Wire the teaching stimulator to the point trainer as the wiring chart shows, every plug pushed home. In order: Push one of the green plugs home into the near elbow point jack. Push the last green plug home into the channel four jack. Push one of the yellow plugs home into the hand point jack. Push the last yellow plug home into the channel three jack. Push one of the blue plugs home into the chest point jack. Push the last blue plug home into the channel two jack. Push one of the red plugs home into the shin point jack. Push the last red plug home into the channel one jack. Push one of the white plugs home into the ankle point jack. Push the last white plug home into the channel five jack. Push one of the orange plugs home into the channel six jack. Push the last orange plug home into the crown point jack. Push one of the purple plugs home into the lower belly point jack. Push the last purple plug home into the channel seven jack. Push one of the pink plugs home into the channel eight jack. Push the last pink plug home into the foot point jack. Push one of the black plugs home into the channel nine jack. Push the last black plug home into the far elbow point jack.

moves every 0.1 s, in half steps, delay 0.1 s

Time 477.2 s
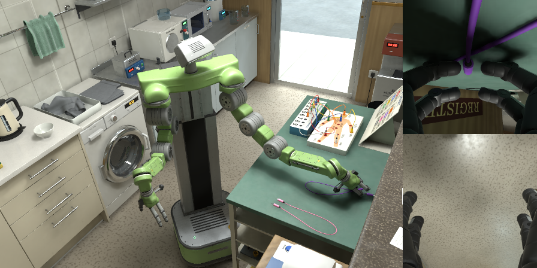C535 R415821551503600504570500428126t518426647i518574647m482574647r482426647e427780622 L671821570570569516478501597021t519519631i518482629m482481631r482519631e573783615

Lt500497500i500501502m500503500r500497500
Lt500495500i500503502m500505500r500495500
Lt500495500m500505500r500495500
Lt500496500i500504501m500505500r500495500
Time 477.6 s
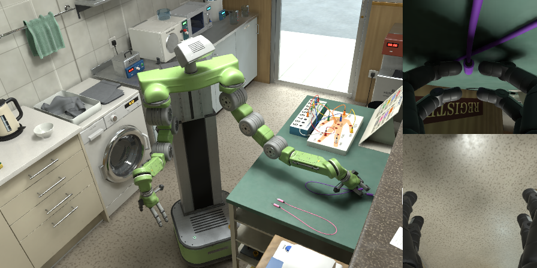C535 R415821551503600504570500428126t518426647i518574647m482574647r482426647e427780622 L671821570570569516478501597015t519515631i518484630m482485631r482515631e573783615

Lt500497500i500504501m500505500r500495500
Lt500497500i500504501m500505500r500495500
Lt500497500i500504501m500505500r500495500
Lt500499500i500500501m500505500r500495500
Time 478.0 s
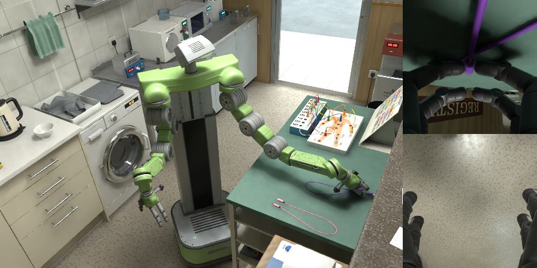C535 R415821551503600504570500428126t518426647i518574647m482574647r482426647e427780622 L671821570570569516478501597009t519512631i518487631m482490631r482509631e573783615

Lt500501499m500505500r500495500
Lm500505500r500494500
Lm500506499r500494499
Lm500506499r500494499
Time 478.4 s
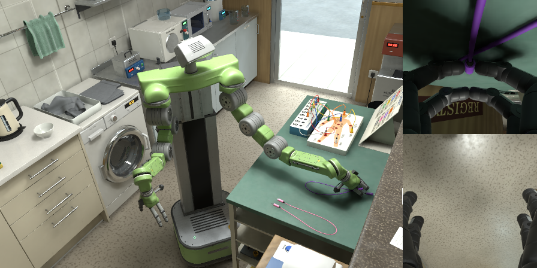C535 R416821551503600504570500428126t518426647i518574647m482574647r482426647e427780622 L671821570570569516478501597010t519513630i518487630m482493632r482506632e573783615

Lt500497499i500503498m500505496r500495496
Lt500493497i500509495m500511492r500489492
Lt500490494i500515492m500516488r500484487
Lt500490494i500515492m500517488r500483488
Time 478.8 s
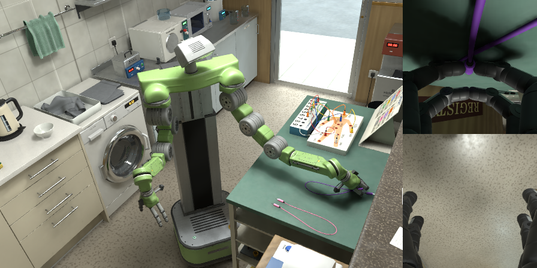C535 R416821551503600504570500428126t518426647i518574647m482574647r482426647e427780622 L671821570570569516478501597007t519510630i518488629m482494631r482505631e573783615

L498502504
L498496504
L498488504
L498476502t500492495i500513493m500514491r500485490
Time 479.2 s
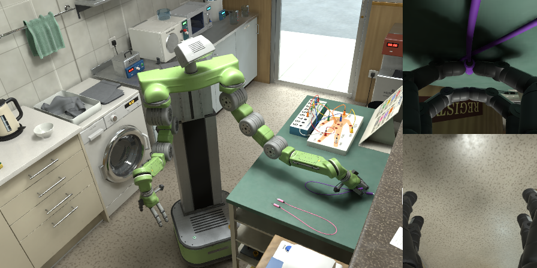C535 R416821551503600504570500428126t518426647i518574647m482574647r482426647e427780622 L671819570570570516478500597006t519510630i518488630m482495631r482505631e573783615

L498466502t500495497i500509496m500510494r500489494
L498456502t500496498i500507497m500509495r500491495
L498452502
L498468502m500509495
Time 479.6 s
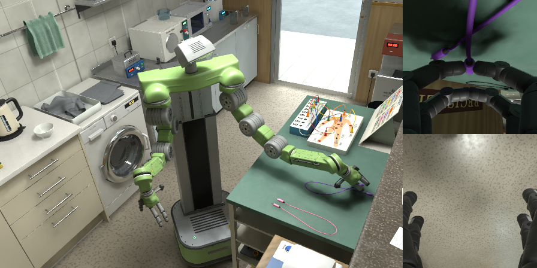C535 R416821551503600504570500428126t518426647i518574647m482574647r482426647e427780622 L671811570570569516478500597006t519510630i518488630m482494631r482505631e573781614

L498488500
hold
hold
L498482508492492500500
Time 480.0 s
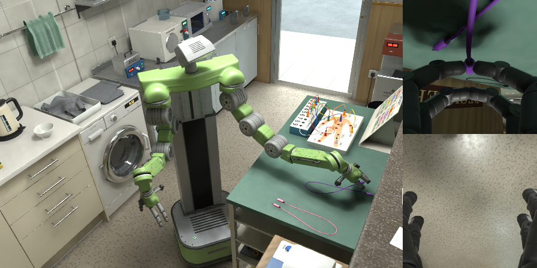C535 R416821551503600504570500428126t518426647i518574647m482574647r482426647e427780622 L671810570570569516478500597006t519510630i518488630m482494631r482505631e573781614

L497466514482486497500
L499460522476482495500
L499462528472478497500
L498464534472478497500
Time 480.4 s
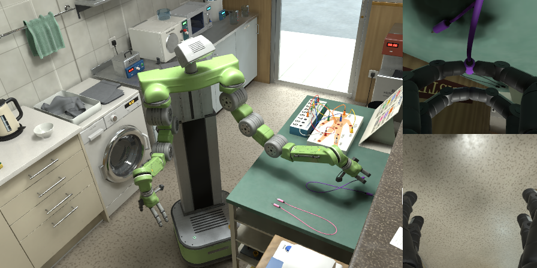C535 R416821551503600504570500428126t518426647i518574647m482574647r482426647e427780622 L671802575570570513463520591006t519510630i518488630m482494631r482505631e574782616

L500466540472478497500
L502468546472476497500t500495497i500508496m500510494r500490494
L502468550470476497500i500509496r500489493
L501470558470476499500
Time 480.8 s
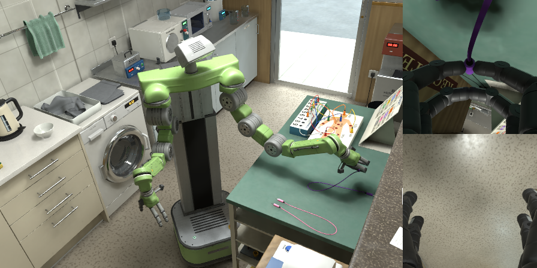C535 R416821551503600504570500428126t518426647i518574647m482574647r482426647e427780622 L672796583570571510451538578006t519510630i518488630m482494631r482505631e574784622

L501472562472476499500e509516528
L501474564472476499500t500493496i500510495m500512493r500488492
L503476568472476499500i500512494m500514492r500486491
L502476572472476499500t499491495i500513493m500515491r500485490
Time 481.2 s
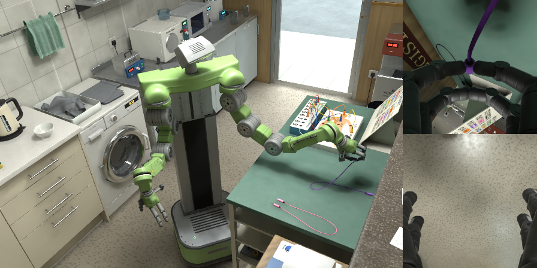C535 R416821551503600503570500428126t518426647i518574647m482574647r482426647e427781621 L672790597569572506439554558006t519510630i518488630m482495631r482505631e575788629

L502480574472476499500t499493496i500511494m500513493r500487492
L502480576472476501500t500495497i500507496m500509495r500491494
L502482578472476501500
L502484580472476501500
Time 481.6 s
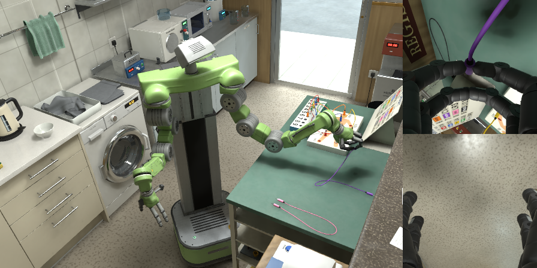C535 R416821551503600504570500428126t518426647i518574647m482574647r482426647e427781621 L673787614568573503431564533006t519510630i518488631m482495631r482505632e576789638

L502486580472476501500
L502488580472478501500
L502490582472476501500
Re500498500 L504490582472476501500e510506543
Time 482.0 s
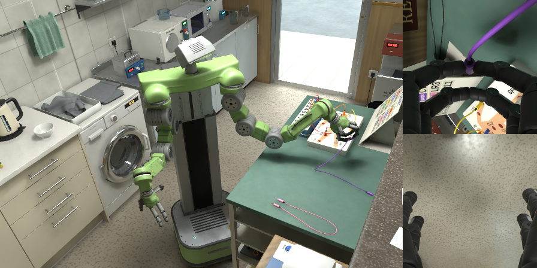C535 R416821551503600504570500428126t518426647i518574647m482574647r482426647e427781621 L674784634568574498426568502006t519510630i518488631m482495631r482505632e577790648

L502494580474476503500
L502496580474476503500
L502500578472476503500
L502502578472476503500
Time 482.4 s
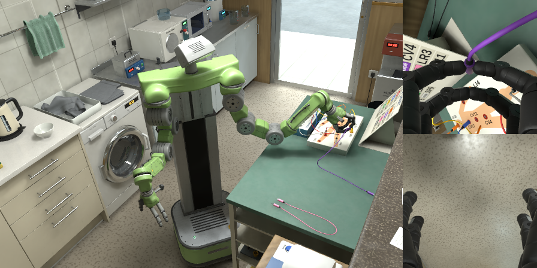C535 R416821551503600504570500428126t518426647i518574647m482574647r482426647e427781621 L675784649567574495427564478006t519510630i518488631m482495631r482505632e578791657

L500500576472476503500
L500504572472476503500
L501506568474476505500
L501510566474476505500
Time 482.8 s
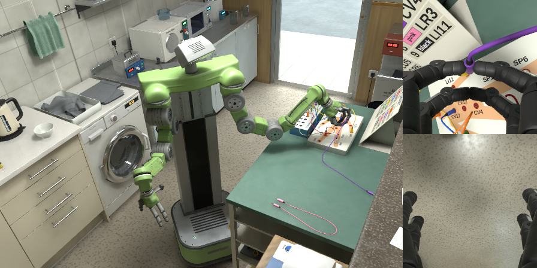C535 R416821551503600504570500428126t518426647i518574647m482574647r482426647e427781621 L676786666565575491432553449006t519510630i518488631m482495631r482505632e578790666

L501512562472476503500
L499514560472474505500
L499516556474474505500
L500518550474476505500
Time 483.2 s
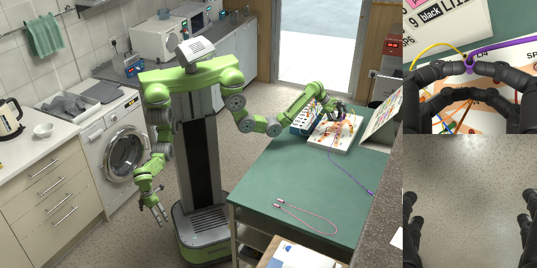C535 R416821551503600504570500428126t518426647i518574647m482574647r482426647e427781621 L677790679565575488443537427006t519510630i518488631m482495631r482505632e578790673

L500520544472476505500
L498522538474476505500
L498524532474476505500
L499528526474476507500
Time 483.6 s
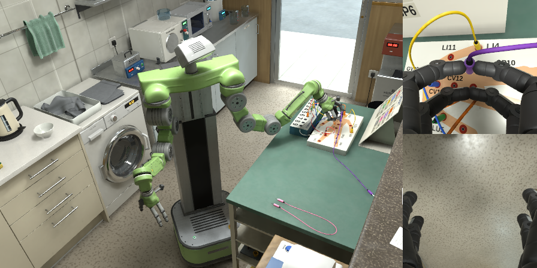C535 R416821551503600504570500428126t518426647i518574647m482574647r482426647e427781621 L677795687564575484457518412006t519510630i518488631m482495631r482505632e576790678

L497532520474476507500
L497536512478478507500
L498534508482482505500
L498520504488490501500
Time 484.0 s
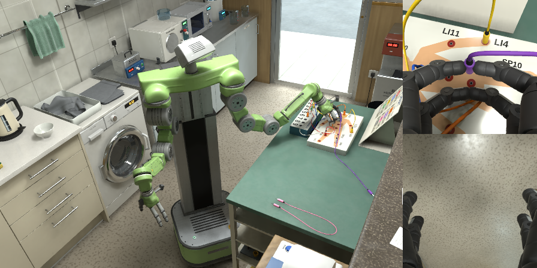C535 R416821551503600503570500428126t518426647i518574647m482574647r482426647e427781621 L677802689563576482469502405006t519510630i518488631m482495631r482506632e574792679

L498504502496496500500
hold
hold
hold
hold
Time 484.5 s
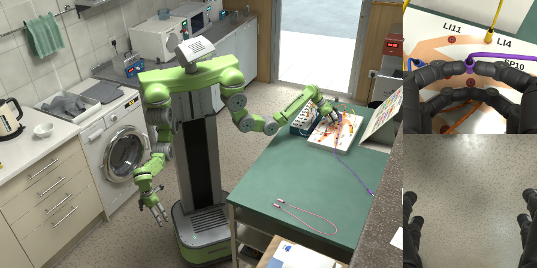C535 R416821551503600503570500428126t518426647i518574647m482574647r482426647e427781621 L677803689563576481471500404006t519510630i518488631m482495631r482506632e574792679

L498498500
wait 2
L490510500t500496498i500506497m500508496r500491495
L484522501t500497498i500505497m500507496r500492496
L486528503i500504498m500506497r500493497
L490528501498502500500t500497499
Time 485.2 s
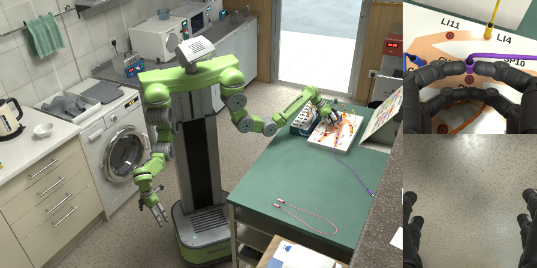C535 R416821551503600504570500428126t518426647i518574647m482574647r482426647e427781621 L676806689563575481471500404006t519510631i518488631m482495631r482506632e571795679

L494518502t500498499m500506497
L496504502
hold
hold
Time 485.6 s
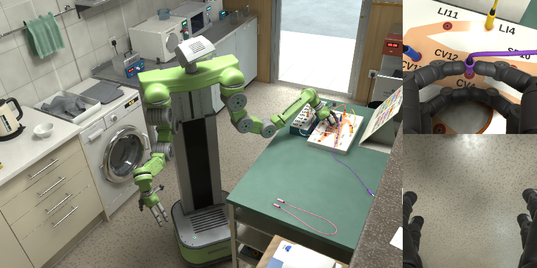C535 R416821551503600503570500428126t518426647i518574647m482574647r482426647e427781621 L675810689563575480470500405006t519511631i518488631m482494632r482506632e570796679

L498498500
L498502500
L498506500
L496508500502500502500
L496504502504500508500
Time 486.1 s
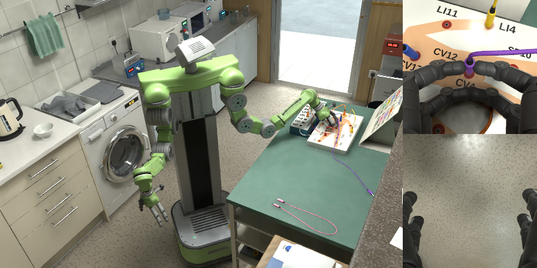C535 R416821551503600503570500428126t518426647i518574647m482574647r482426647e427781621 L675811689562576481470500405006t519511631i518488631m482494632r482505632e570796678

Re500498500 L494504502505500516500t500497498r500493496e522492501
L492502502507500520500i500505497m500507496
L492502504507498520500t500496498r500492495
L492500504i500506497m500508495
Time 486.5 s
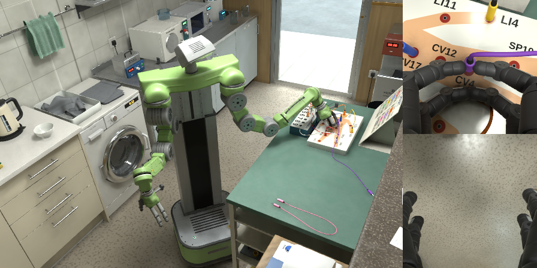C535 R416821551503600504570500428126t518426647i518574647m482574647r482426647e427780621 L674811689552584485471501404006t519510630i518488630m482494632r482505632e575793679

L494500502502500504500
hold
hold
L498502500500500504500t500495497i500508496m500510494r500490494
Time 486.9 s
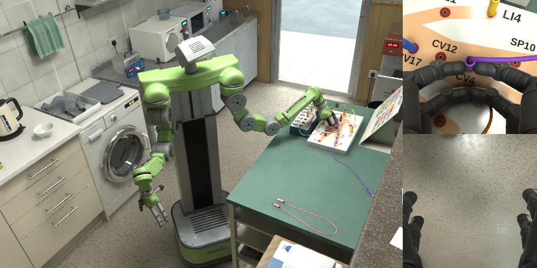C535 R416821551503600503570500428126t518426647i518574647m482574647r482426647e427780621 L673811690550585485471501404006t519510631i518488630m482494632r482505632e576792678

L498504500502500508500t500490494i500515492m500517489r500483488
L498508502504500508500t499486490i500522485m500523482r500476481
L496510502503500510500t499485489m500524481r500476480
L496510502501500510500
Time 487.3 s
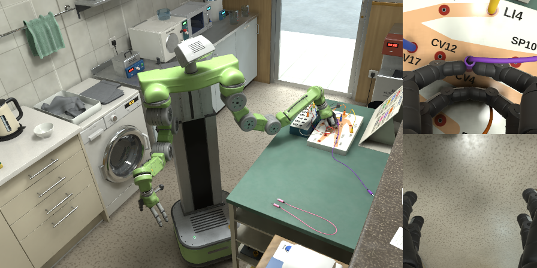C535 R416821551503600504570500428126t518426647i518574647m482574647r482426647e427780621 L673812689545588487471501404006t518510630i518488630m482495631r482505631e578790678

L496512504501500510500i500523485r500476481
hold
hold
hold
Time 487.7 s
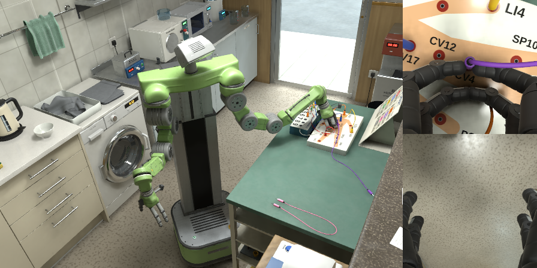C535 R416821551503600504570500428126t518426647i518574647m482574647r482426647e427780621 L673812690543590487471500404006t517510630i518488630m482495631r482505631e579789678

L494512504503500514500
L492514504507500524500
L494514504505500518500
hold
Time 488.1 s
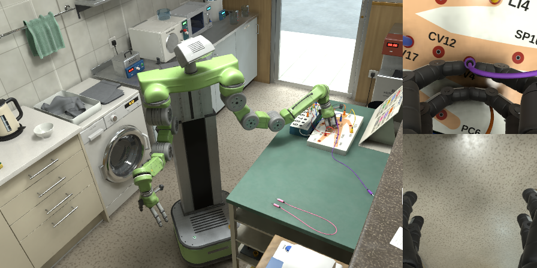C535 R415821551503600504570500428126t518426647i518574647m482574647r482426647e427780621 L672813690534594490471500404006t517510630i518488630m482495631r482505631e583785678

hold
L498508502t501485490i500523485m500523482
L498502502502500504500t501490493i500517489m500516488r500484487
L502492500503500510500t501499498i500506497m500501496r500499496
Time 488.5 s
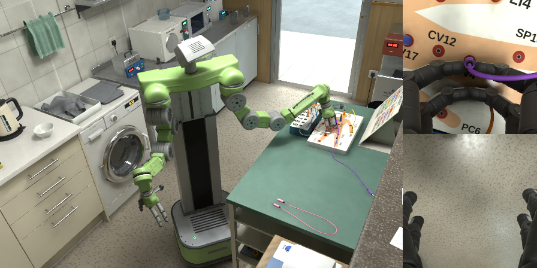C535 R416821551503600504570500428126t518426647i518574647m482574647r482426647e427780621 L672813690532594491471501404006t518510630i518488630m482495631r482505631e583784678

L506480500503500514500t500505500i500497500m500490499r500510499
L506470498503500514500t500506501i500495501m500489501r500511500
L504466496505500514500t500506501i500494501r500509501
L500478498t500503500m500496501
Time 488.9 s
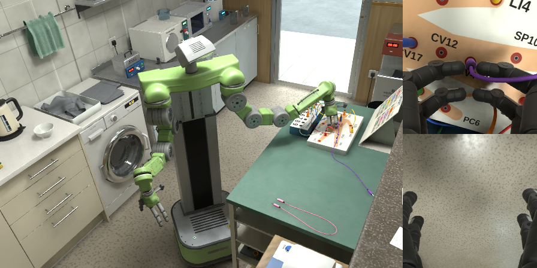C535 R416821551503600504570500428126t518426647i518574647m482574647r482426647e427780621 L673807690521598494471501404016t518517631i518484631m482485631r482515630e590776678

Lt500501500i500499500
L498498502t500499500
Lt500495500i500503500m500503500r500497500
Lt500494500i500505500m500505500r500495500
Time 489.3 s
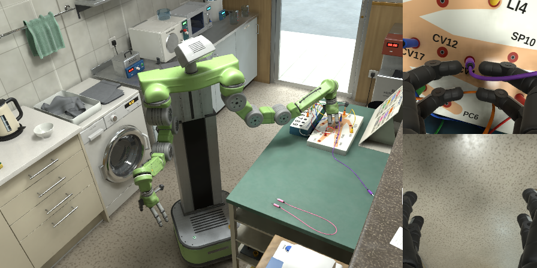C535 R416821551503600504570500428126t518426647i518574647m482574647r482426647e427780621 L673807690520598494471501404016t518515631i518484631m482485631r482515631e590775678

Lt500495500i500505500m500505500r500495500
Lt500500499i500502499m500502499r500498499
Lt500495496i500509495m500509495r500491495
Lt500500499i500502499m500502499r500498499
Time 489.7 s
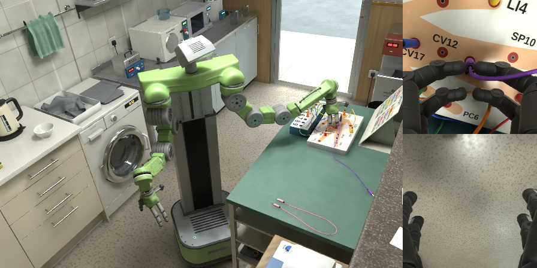C535 R416821551503600504570500428126t518426647i518574647m482574647r482426647e427780621 L673807690521598495471501404005t518511629i518489629m482490629r482510629e590775678

Lt500496498i500508496m500508496r500493496
Li500506498m500505498r500496498
L498500500t500498500i500503499m500502500r500498500
L498512500i500504499m500502500r500497500
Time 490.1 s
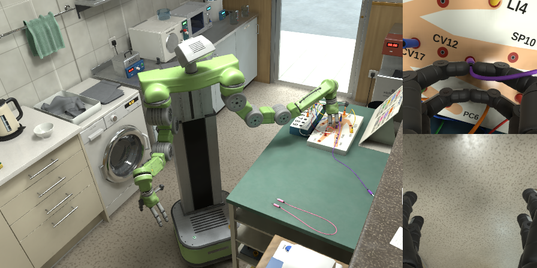C535 R416821551503600504570500428126t518426647i518574647m482574647r482426647e427780621 L673807690521598495471501404002t518510629i518492629m482494629r482507628e590775678

L498524502500500502500t500497499i500505498m500504499r500496499
L494534502t500498500i500504499m500503499r500497499
L494538500i500503500m500501500r500499500
L496536500t500499501
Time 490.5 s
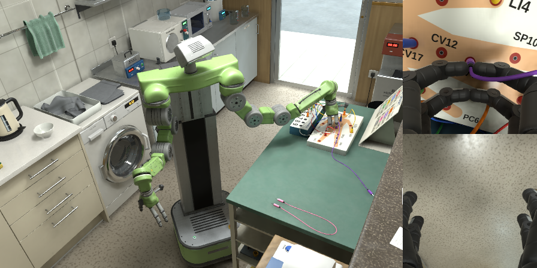C535 R415821551503600504570500428126t518426647i518574647m482574647r482426647e427780621 L673810690522597495471501404003t518510628i518490628m482494629r482507629e590776677

L498528500
Lt500498501i500504500m500502499r500498499
Li500505500m500503498r500497498
L498524500t500497501
L498514500t500500502i500502501m500500499r500500499
L498504500t500504503i500497502m500494501r500506501
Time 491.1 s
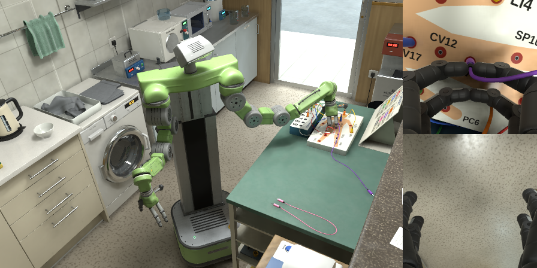C535 R415821551503600504570500428126t518426647i518574647m482574647r482426647e427780621 L673810690522597494471501404003t518510628i518490628m482494629r482507629e590776677

L498492500t500507503i500493503m500490502r500510502
L498482500t500504503i500496503m500494502r500506502
L498474500t500507501i500492502m500491501r500508501
L496470500t500510501i500489500m500489500r500511500
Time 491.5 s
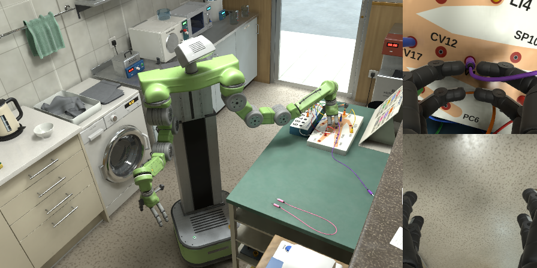C535 R416821551503600503570501428126t518426647i518574647m482574647r482426647e427780621 L673808690520598494471501404013t518515631i518486631m482486631r482514631e590774678

L496472500t500515500i500484500m500484500r500516500
L498478500t500515502i500485502m500484502r500516502
L498486500
Lt500503500i500495500m500495500r500504500
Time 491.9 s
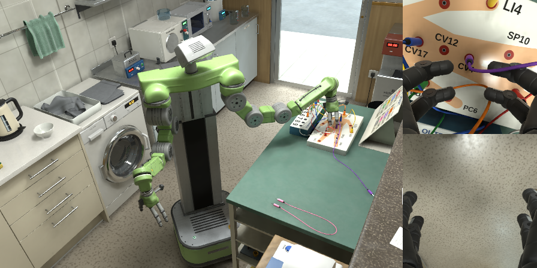C535 R416821551503600504570500428126t518426647i518574647m482574647r482426647e427780621 L673803690520598495471501404046t518531632i518470632m482470632r482531632e591771678

L498492502t500503504i500493507m500493507r500506507
L498488502t500508512i500493513m500493513r500507513
L498484502t500514514i500487513m500488513r500513513
L498486500m500491508r500510508
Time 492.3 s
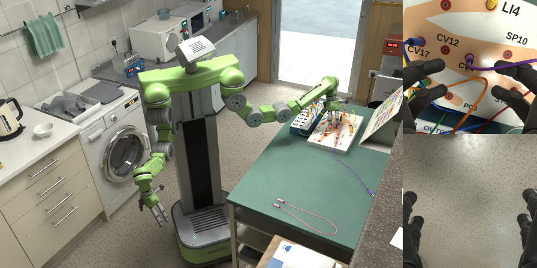C535 R416821551503600504570500428126t518426647i518574647m482574647r482426647e427780621 L673801690520598495471501404068t518542644i518458644m482458644r482542644e591770678

L498486500t500506503e504498502
L498486500i500498500e504498502
L498486502i500499500m500499500e502494502
L498484502e502492502
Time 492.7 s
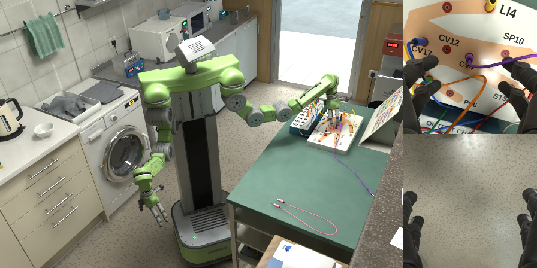C535 R416821551503600504570500428126t518426647i518574647m482574647r482426647e427781621 L673798690520598495471501404079t518548647i518453646m482452647r482548647e592769678

L498486502
L498484500498498500500
L496478500496488498500
L494474504492476498500
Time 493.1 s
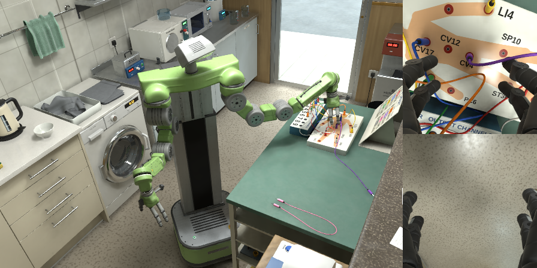C535 R416821551503600503570500428126t518426647i518574647m482574647r482426647e427781621 L673795690520598494473500404080t518548647i518452647m482452647r482548647e592767678

L490478507490470498500
L483484511490468500500
L477488515490468500500
L473490523490468498500
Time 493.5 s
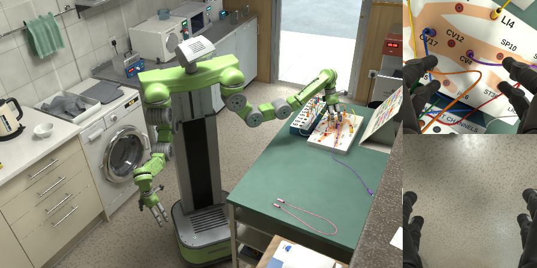C535 R416821551503600503570500428126t518426647i518574647m482574647r482426647e427781621 L670791691523597492495493400080t518548647i518452647m482452647r482548647e589766680

L464492532488470497500
L456494542490472500500
L449494550492478502500
L449496552494484502500
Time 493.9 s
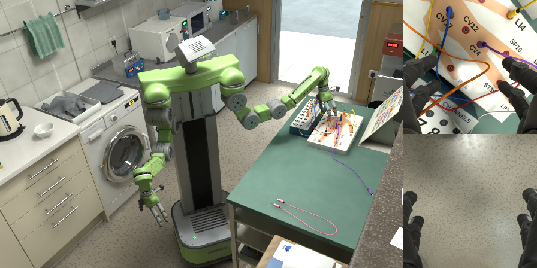C535 R416821551503600503570500428126t518426647i518574647m482574647r482426647e427781621 L662790699526596491517486403080t518548647i518452647m482452647r482548647e581767683

L466498532496492500500
hold
Le488464495
hold
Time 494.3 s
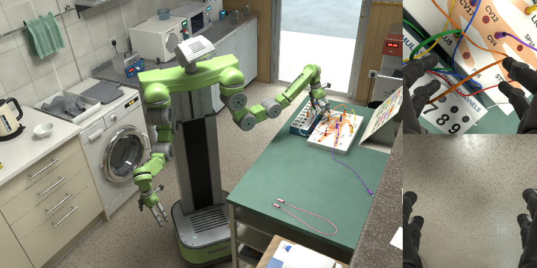C535 R416821551503600503570500428126t518426647i518574647m482574647r482426647e427781621 L657789705527596490522483404080t518548647i518452647m482452647r482548647e578767685

hold
hold
L498480496502510498500t500495498i500506498m500505499r500495499
L498466492504522498500t500490492i500511490m500511491r500489491
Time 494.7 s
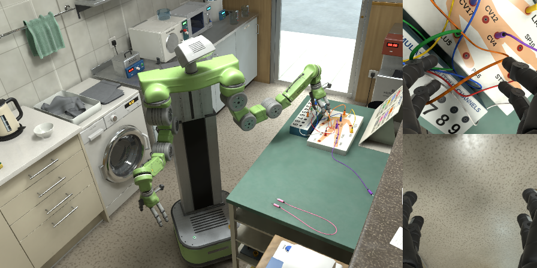C535 R416821551503600503570500428126t518426647i518574647m482574647r482426647e427781621 L657788704527596490519484403077t518546646i518453646m482453647r482547647e579766685

L499468488506530496500t500488489i500513487m500512489r500488489
L501478488508536494500t500488487i500512487m500512486r500488486
L501484486508538494500t500490491i500511492m500511491r500490491
L501486482508536494500i500510497m500510495r500490495
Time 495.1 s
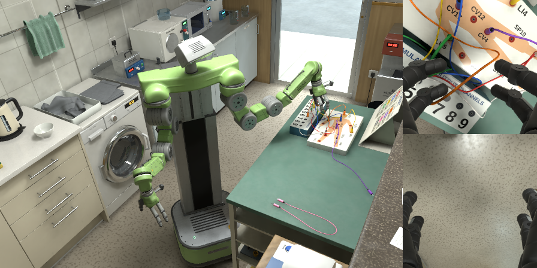C535 R416821551503600503570500428126t518426647i518574647m482574647r482426647e427781621 L658783702527596488497489401048t518532634i518468633m482468634r482532634e580763685

L501490480508536494500i500506499m500509498r500491498
L501490476508536494500t500498499i500505499r500494499
L501492474508536496500t500496500i500505500m500505500r500495500
L503494472506536496500t500494500i500505500m500504500r500496500
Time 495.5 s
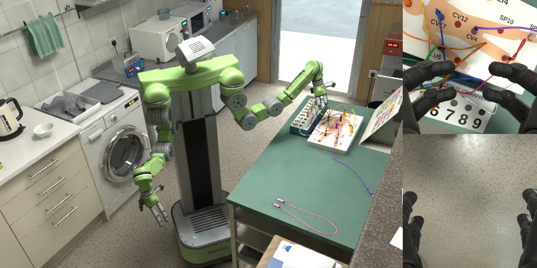C535 R416821551503600503570500428126t518426647i518574647m482574647r482426647e427781621 L658781697528595487469496405034t518527630i518477630m482477631r482523631e580763683

L506494468506536494500t500495500
L506494466508536492500t500496500r500498500
L504496464508536492500t500497500
L504498462508536494500t500499499i500505498m500505498r500495498
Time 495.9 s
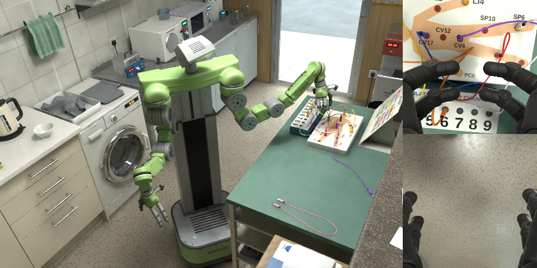C535 R416821551503600503570500428126t518426647i518574647m482574647r482426647e427781621 L660780689528595485444504417024t518521631i518481631m482480631r482520631e581764680

L506500458508536494500t500499500i500501500m500501500r500499500
L506498458508536492500t500499500i500499500
L506500456508536492500m500498501r500502501
L508502454506536492500
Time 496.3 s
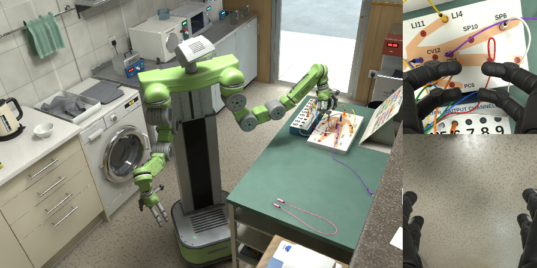C535 R416821551503600503570500428126t518426647i518574647m482574647r482426647e427781621 L661780680528594484424512437021t518519630i518482630m482482630r482518630e583766676

L508502452506536492500
L508504450508536492500
L509504448508536492500
L507504448508536492500
